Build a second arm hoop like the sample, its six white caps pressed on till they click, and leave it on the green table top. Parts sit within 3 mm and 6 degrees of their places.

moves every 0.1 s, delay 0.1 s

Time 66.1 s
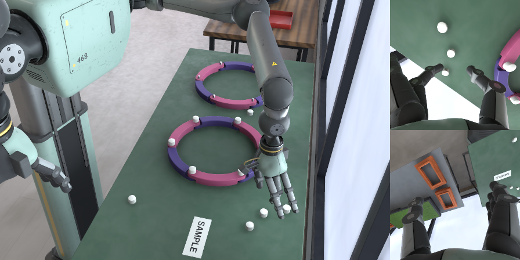C538 R434623356500600500553500585126t500425645i523574647m500574647r477574647e369542396 L553715449502600494459506591046t500533645i523397629m500469647r477399630e537615519

hold
hold
hold
hold
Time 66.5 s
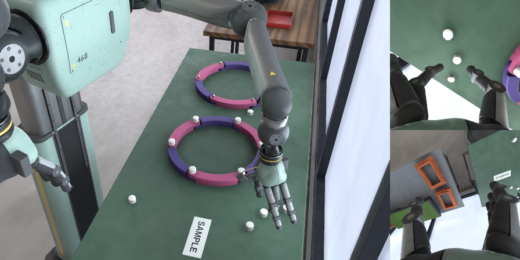C538 R434623357500600500553500585126t500425645i523574647m500574647r477574647e369542396 L553717447503600494461507592046t500533645i523397629m500469647r477399630e537615518

hold
hold
L500499502
L500499503
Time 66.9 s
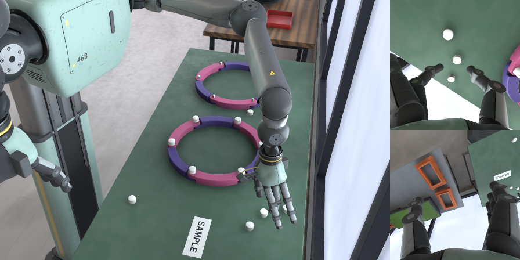C538 R434623357500600500553500585126t500425645i523574647m500574647r477574647e369542396 L553717447503600494461507592046t500533645i523397629m500469647r477399630e537615518

hold
hold
hold
L499511501t500496500m500504500
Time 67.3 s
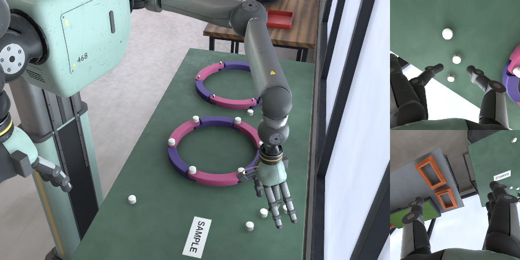C538 R434623357500600500553500585126t500425645i523574647m500574647r477574647e369542396 L553717448503600494461507592046t500533645i523397629m500469647r477399630e537615518

L500522501t500493500m500508500
L500523502t500490500m500511500
L500519502t500488500m500512500
L499512501t500488500m500512500
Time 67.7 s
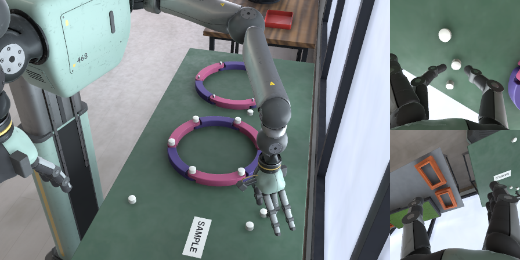C538 R434623357500600500553500585126t500425645i523574647m500574647r477574647e369542396 L553727448503600494461507592029t500525645i523397629m500479647r477399630e535621516

L499505502t500489500m500506500
Lt500495500m500506499
Lt500498499i500501501m500506498
Lt500495497i500505504m500514494r500501501
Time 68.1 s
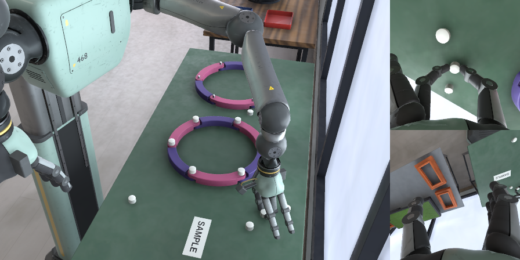C538 R434623357500600500553500585126t500425645i523574647m500574647r477574647e369542396 L553728448503600494461507592018t500518646i523397629m500483648r477399630e535622516

L500498501t500490495i500506505m500520491r500505504
L499492501t500489495i500506505r500508506
L499484502t500488496i500506505r500507506
L500473505i500506505r500506505
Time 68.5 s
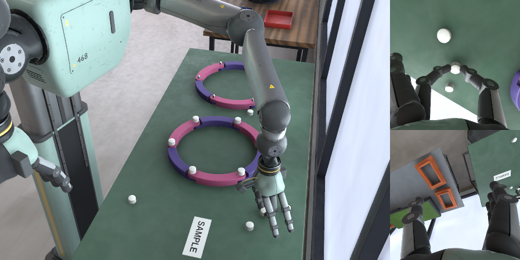C538 R434623357500600500553500585126t500425645i523574647m500574647r477574647e369542396 L553725448503600494461507592016t500518645i523403634m500485646r477405636e536620517

L500465510i500507505r500507504e508478511
L501468522500499500500i500507504
L502476536500497501500i500507504m500518493r500503502
L503485550500496501500i500507504
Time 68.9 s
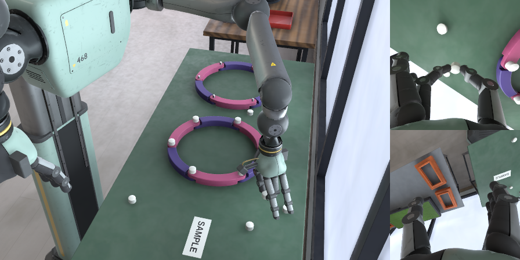C538 R434623356500600500553500585126t500425645i523574647m500574647r477574647e369542396 L553712456503600494459507591016t500518645i523412640m500485646r477415642e541612528

L503491560500496500500i500507504
L503494563501495500500i500507504r500497498e506494555
L503494563501495501500e501492557
L503495563500495501500e497493558
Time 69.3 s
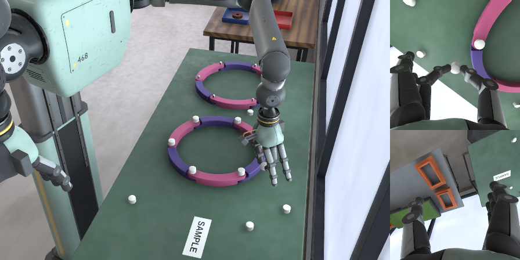C538 R434623357500600500553500585126t500425645i523574647m500574647r477574647e369543396 L555709483503600494452507588016t500518645i523419644m500485647r477414642e544609555

L503497564501495501500
L503497565501495500500
L503498564500496500500
L504499565500495500500
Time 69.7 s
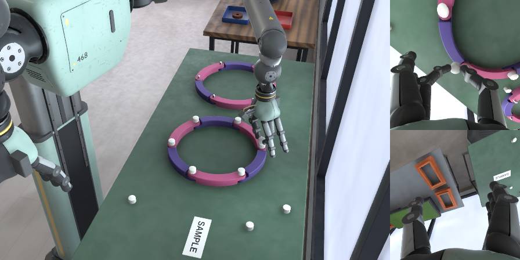C538 R434623357500600500553500585126t500425645i523574647m500574647r477574647e369542395 L556708511503600494446507584016t500518645i523420645m500485647r477414642e538608581

L503500564501495501500
L503501564501495501500
L503502563501495500500
L503503562501495500500
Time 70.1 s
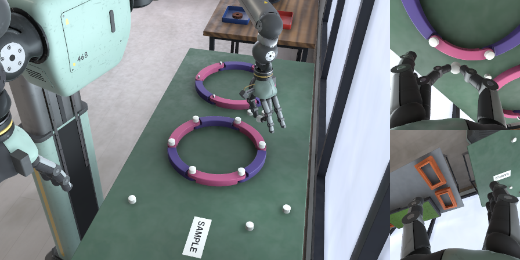C538 R434623357500600500553500585126t500425645i523574647m500574647r477574647e369542395 L557708539503600495440506580016t500518645i523420645m500485647r477414642e526608603

L503504563500495500500
L503505564500495500500
L503505562501495500500
L503506557501496501500
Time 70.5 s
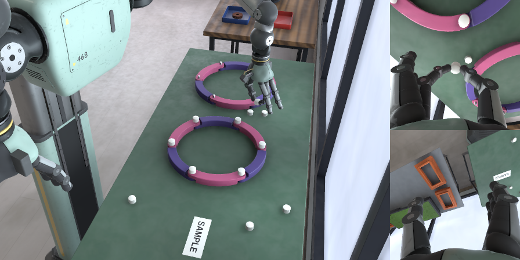C538 R434623357500600500553500585126t500425645i523574647m500574647r477574647e369542395 L559710567503600496434505575016t500518645i523420645m500485647r477414642e511608619

L502507548501497500500
L501508533500497500500
L500509521
L500506509
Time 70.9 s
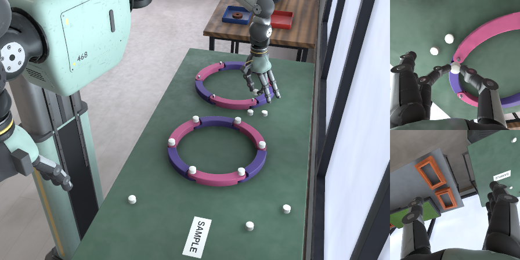C538 R434623357500600500553500585126t500425645i523574647m500574647r477574647e369542395 L559714583502600496431505572015t500518645i523420645m500485647r477414642e505608623

hold
hold
hold
hold
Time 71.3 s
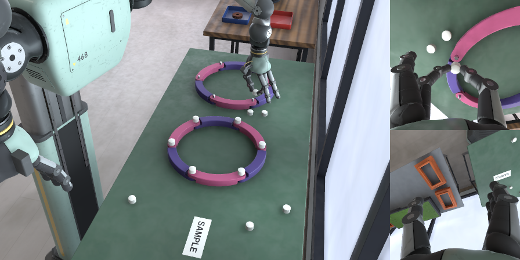C538 R434623357500600500553500585126t500425645i523574647m500574647r477574647e369542395 L559715584503600496431504572015t500518645i523420645m500485647r477414642e505608623

hold
L499499499
hold
L498499499
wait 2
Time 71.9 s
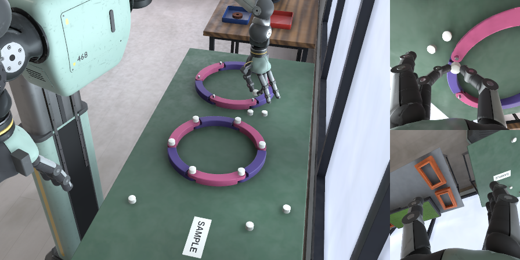C538 R434623357500600500553500585126t500425645i523574647m500574647r477574647e369542395 L559715583503600496431504572015t500518645i523420645m500485647r477414642e505608623

L496501498501500498500
L494504496502500496500
L493505495502500496500
L495505496
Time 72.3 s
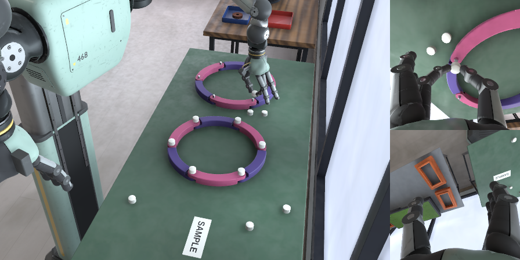C538 R434623357500600500553500585126t500425645i523574647m500574647r477574647e369542395 L558716583506600498431505572015t500518645i523420645m500485647r477414642e504608624

L497506498500500499500
L498506500
L499505501
L499504500
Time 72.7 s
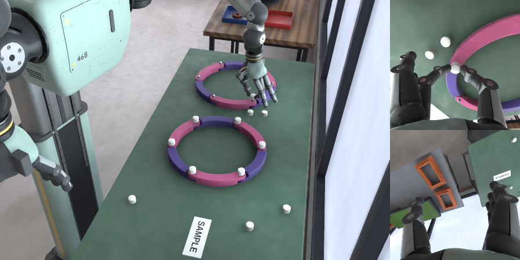C538 R434623357500600500553500585126t500425645i523574647m500574647r477574647e369542395 L557719582507600499431506572015t500518645i523420645m500485647r477414642e504608623

hold
hold
hold
L499501501t500482491m500526487r500497498
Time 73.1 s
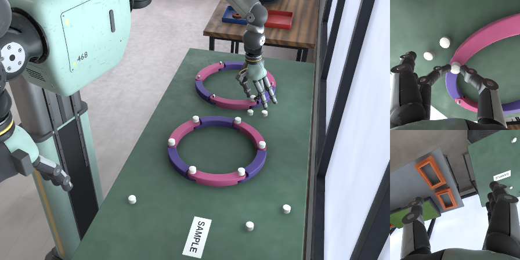C538 R434623357500600500553500585126t500425645i523574647m500574647r477574647e369542395 L557720582507600499431506572015t500518645i523420645m500485647r477414642e505608623

L499503501t500475488m500535480
L499507501t500475487m500536479
L499509500t500475487i500501500m500538478
L499510500t500475487m500539477r500498499
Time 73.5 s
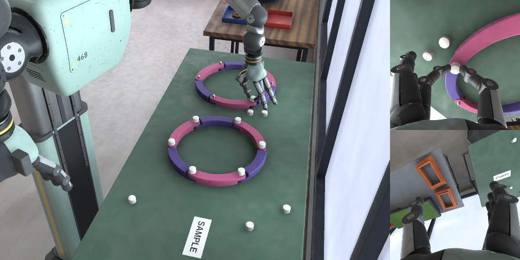C538 R434623357500600500553500585126t500425645i523574647m500574647r477574647e369542395 L557721582508600499431506572014t500517644i523420645m500485646r477413641e505608623

L499511501t500475487i500501500m500539476
Li500501500m500540475
L499510501t500475488
hold
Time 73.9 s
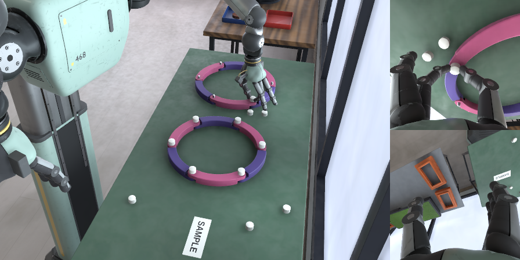C538 R434623357500600500553500585126t500425645i523574647m500574647r477574647e370542395 L557722582508600499431507572014t500517643i523422645m500485646r477411640e506608623

L499510501
L499509501t500481492m500531484
L499507501t500493498m500512496
L499504501t500501500m500501500
L499501501m500500501
L499499501t500501500m500499500
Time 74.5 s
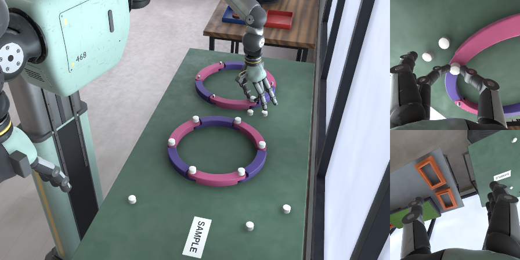C538 R434623357500600500553500585126t500425645i523574647m500574647r477574647e370542395 L557722582508600499431506572017t500518643i523422645m500484646r477411640e505608623

L499498501
L499497500t500503500m500498499
L499494500t500508500i500492496m500492499r500496497
L499490500t500514501i500486493m500487500r500493495
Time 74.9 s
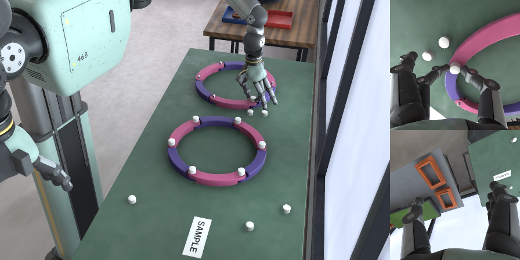C538 R434623357500600500553500585126t500425645i523574647m500574647r477574647e369542395 L557721582507600499431506572021t500520644i523422645m500482646r477411640e505608623

L500486498500498500500t500513501i500486492r500490492
L503484495500495500500t500508501i500484490
L509484487499490500500i500488491
L514487479498484501500i500491493r500496496
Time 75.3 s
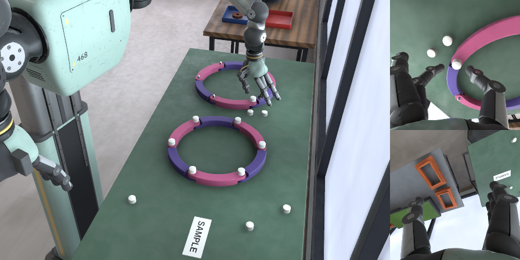C538 R434623357500600500553500585126t500425645i523574647m500574647r477574647e369542395 L558715580507600499427506568044t500532644i523404635m500470646r477404635e505608623

L517496475498481502500i500496496
L517505475498480502500i500496496
L513510481498485501500
L508511488499491500500i500496496
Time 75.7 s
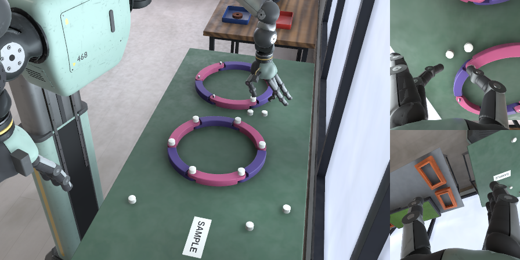C538 R435623357500600500553500585126t500425645i523574647m500574647r477574647e369542395 L566715570506600497411506545045t500532645i523402633m500470646r477404635e515609615

L502507495
L499502499500499499500
hold
Li500496496
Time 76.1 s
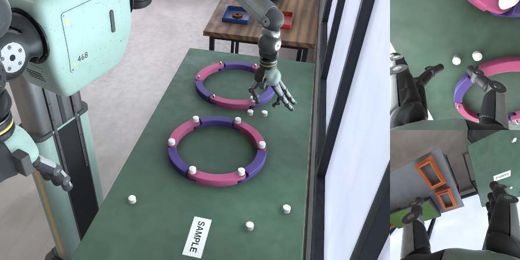C538 R434623357500600500553500585126t500425645i523574647m500574647r477574647e369542395 L567718568506600497409507540045t500532645i523402633m500470646r477404635e516610614

L500501501t500499500m500501500r500493494
L500510501t500495500m500505500
L499519501t500492500m500508500
L499522501t500489500m500511500
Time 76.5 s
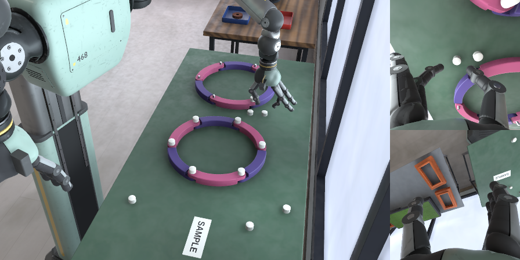C538 R434623357500600500553500585126t500425645i523574647m500574647r477574647e369542395 L568721568506600497409507540041t500531645i523402633m500472646r477401632e517611613

L499519502t500489500m500512500
L499511500t500489500m500512500
L499504500t500499500m500502500
Lt500495498i500497497m500507497r500499499
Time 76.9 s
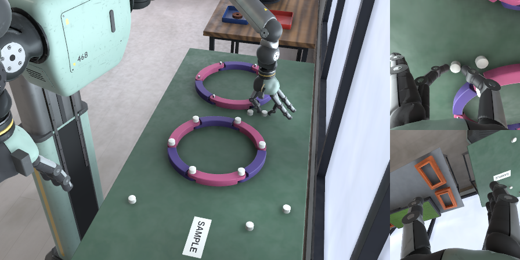C538 R434623357500600500553500585126t500425645i523574647m500574647r477574647e369542395 L568728568506600497409507541018t500520645i523402633m500484647r477400631e519613611

Lt500492497i500501500m500513494r500503502
Lt500488496i500503503m500517493r500506505
Li500504503r500507505
L499492501i500504503r500505504
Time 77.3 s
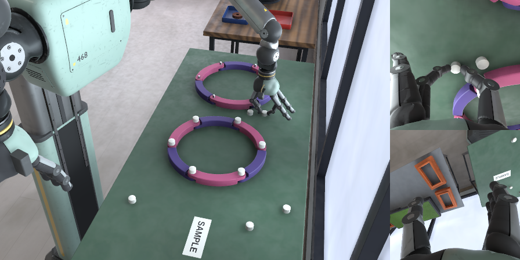C538 R434623357500600500553500585126t500425645i523574647m500574647r477574647e369542395 L568728568506600497409507541016t500519644i523406636m500485645r477405636e519613611

L499484501i500504503r500504503
L500472503500499500500i500505503
L501464508i500503502r500501500
L504468518500497500500
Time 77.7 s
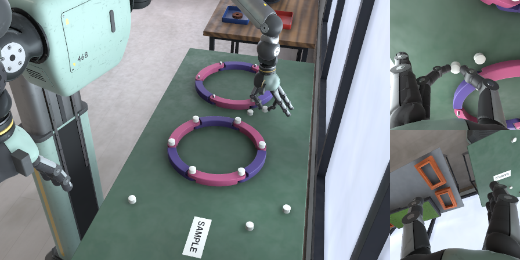C538 R434623357500600500553500585126t500425645i523574647m500574647r477574647e369542395 L568719569506600497408507540016t500518644i523411640m500485645r477410640e515610615

L508478530500495500500i500503502
L512488543500493501500i500502501r500504502
L515494551500491501500r500506504
L515499555501490501500
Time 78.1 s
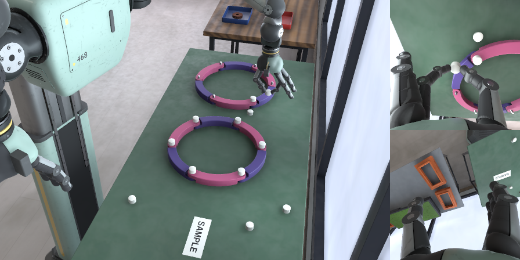C538 R434623357500600500553500585126t500425645i523574647m500574647r477574647e369542395 L572711584506600498405506532016t500518644i523414641m500485645r477413641e510608619

L515501555501491501500i500502501r500505503
L513503549500492500500i500503502r500501500
L511504542500492500500
L508507530501494500500r500500499
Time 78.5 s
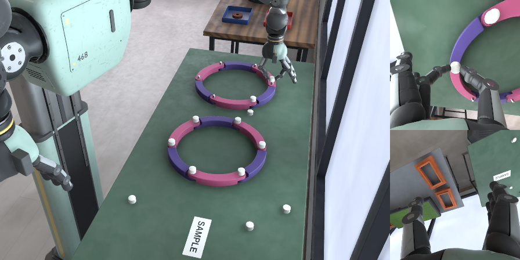C538 R434623357500600500553500585126t500425645i523574647m500574647r477574647e369542395 L578712607505600499402505518016t500518644i523415642m500485645r477418644e510608620

L505509518501497500500r500502501
L501505507i500499499r500504502
L499501502
hold
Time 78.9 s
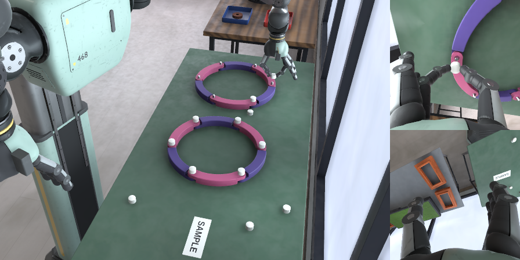C538 R435623357500600500553500585126t500425645i523574647m500574647r477574647e369542395 L581715614505600499401505514016t500518644i523416643m500485645r477420644e511609618

Li500502501
hold
L498500497
L497502494
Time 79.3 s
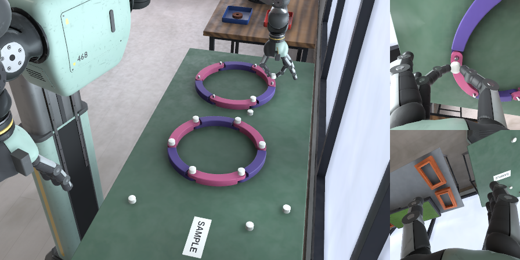C538 R434623357500600500553500585126t500425645i523574647m500574647r477574647e369542395 L580715614505600500401505514016t500518644i523417643m500485645r477421645e511609618

L497504494
L498505496
L498505497
L499505499
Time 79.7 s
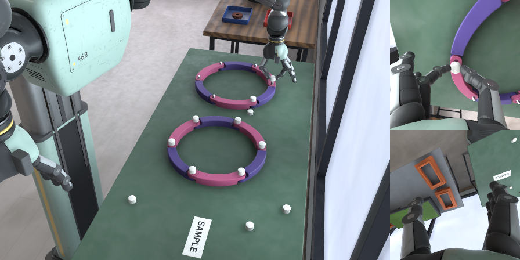C538 R434623357500600500553500585126t500425645i523574647m500574647r477574647e369542395 L580717612505600500401505514016t500518644i523418644m500485645r477421645e512610618

L499505499
L499504500
hold
hold
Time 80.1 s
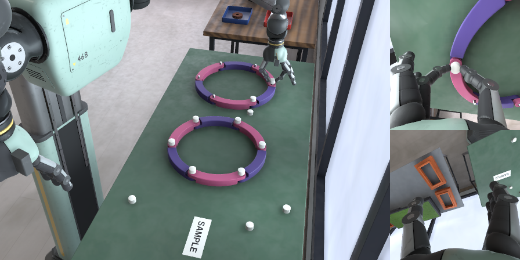C538 R434623357500600500553500585126t500425645i523574647m500574647r477574647e369542395 L580720612505600500401505514016t500518644i523418644m500485645r477421645e512611617

hold
L500501500t500483493m500525489r500499499
L501503500t500475487m500535479
L500507500t500474487m500536479
L499509500t500473486m500536478r500501500
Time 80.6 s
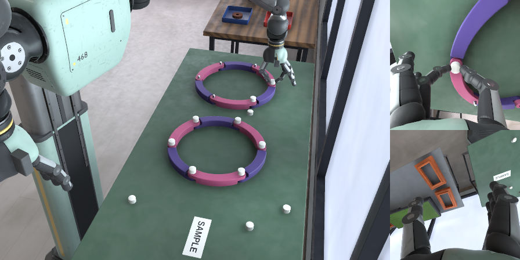C538 R434623357500600500553500585126t500425645i523574647m500574647r477574647e369542395 L580721612505600500401505514014t500518644i523418644m500486645r477421644e513611616

L499510500t500474487i500501500
L499511500
L499511500
L499511500500500501500t500476488i500503501m500538478
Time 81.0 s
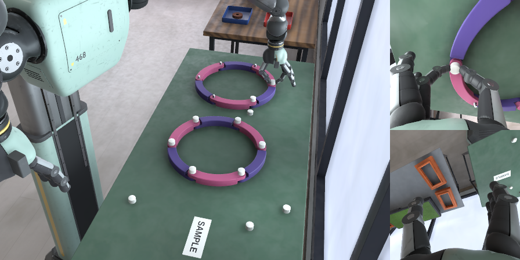C538 R434623357500600500553500585126t500425645i523574647m500574647r477574647e370542395 L580721612506600500401506514014t500517643i523419644m500485645r477422645e514612616

hold
hold
L499507500t500481492m500530485
L499504501t500493498i500499500m500511497
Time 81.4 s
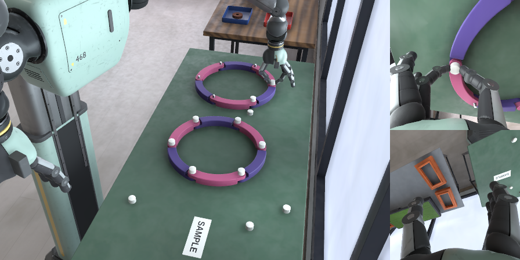C538 R434623357500600500553500585126t500425645i523574647m500574647r477574647e370542395 L580722612505600500401505514014t500517643i523421645m500485645r477422645e514612616

L499501501t500501500m500500501
L499499500
L498498500m500499500
L498498500t500500499
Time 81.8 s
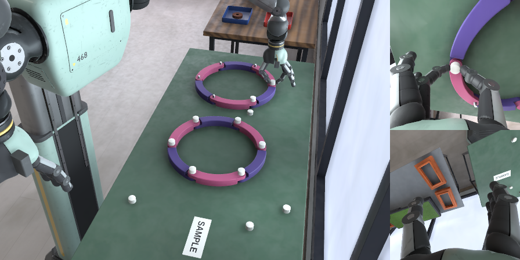C538 R435623357500600500553500585126t500425645i523574647m500574647r477574647e369542395 L580721612505600500401505514018t500519644i523420644m500483646r477422645e513611617

Lt500502500i500499499m500497499r500498499
Lt500504500m500496499
Lt500504500m500496499
Li500493496m500496500r500493497
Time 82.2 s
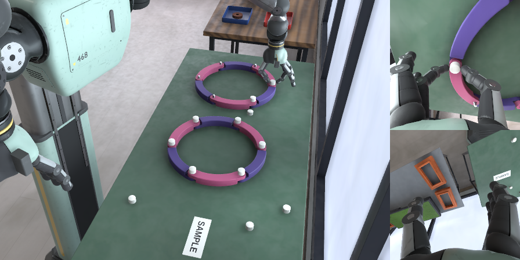C538 R434623357500600500553500585126t500425645i523574647m500574647r477574647e369542395 L580721612505600500401505514024t500522643i523420644m500480645r477421644e513611617

L499498500t500503501i500486492m500497501r500485492
L498491499t500506501i500484490m500494501r500484490
L496484496t500509501i500485490m500491501r500485490
L490478487500499500500t500508501i500490492r500490492
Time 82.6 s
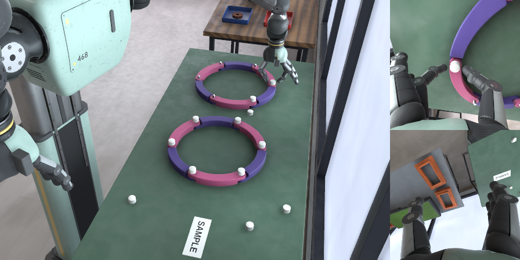C538 R435623357500600500553500585126t500425645i523574647m500574647r477574647e369542395 L580718612505600500401505514035t500527644i523404635m500474646r477405635e512610618

L484477475500497499500i500494495r500493494
L476483462500496499500
L469490451500495500500t500502500r500497498
L466497446500494500500
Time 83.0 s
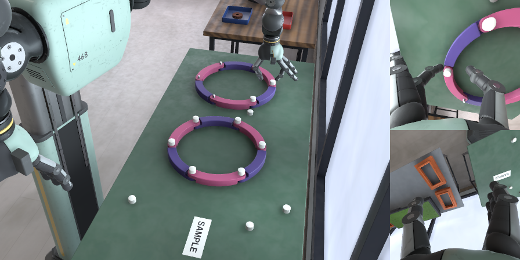C538 R434623357500600500553500585126t500425645i523574647m500574647r477574647e369542395 L570711596506600500400506508045t500532645i523401632m500469646r477398629e506607622

L466501446499494499500
L469506451499495499500
L473510458499496500500
L480513470499497500500
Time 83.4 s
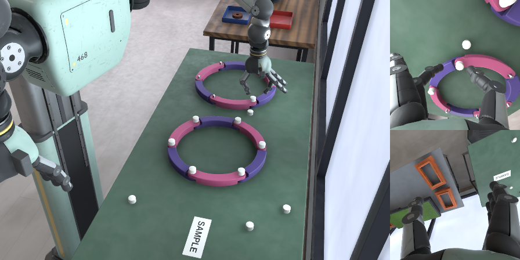C538 R434623357500600500553500585126t500425645i523574647m500574647r477574647e369542395 L557713574507600500400507500046t500533645i523401632m500469646r477397629e508608621

L488513483
L494508492
hold
hold
